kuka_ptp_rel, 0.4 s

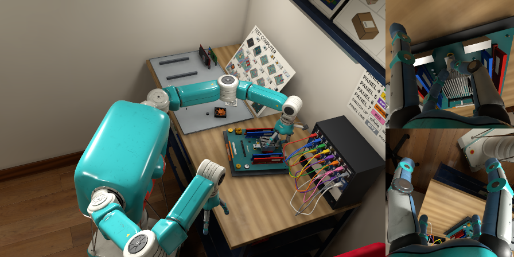R joints 124 66 -82 113 -55 93 149, 368 -176 241, 0 -1 -100, -24 97 -1, 126, tips 0 -73 123, 72 0 123, 0 72 123, -72 0 123. L joints 87 53 -67 54 -89 97 -22, 609 364 83, -2 -1 -100, 76 -66 -1, 8, tips 0 11 123, 83 0 119, 0 -11 123, -80 0 119. Torso joints 312. Base. Camera 419 -807 1326, -12 67 -73, 97 24 5

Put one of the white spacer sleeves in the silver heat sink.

R: PTP_REL {A1 -0.02, A2 -0.05, A3 -0.02, A4 -0.06, A5 -0.02, A6 0.00, A7 -0.03}
L: PTP_REL {A1 -0.36, A2 -0.14, A3 -0.08, A4 -0.08, A5 -0.09, A6 -0.41, A7 -0.08}
L: GRIP(0.0)
L: SET_thumb({thumb_x 0.0, thumb_y -1.7, thumb_z -1.1})
L: SET_middle({middle_x 0.0, middle_y 1.0, middle_z -0.5})
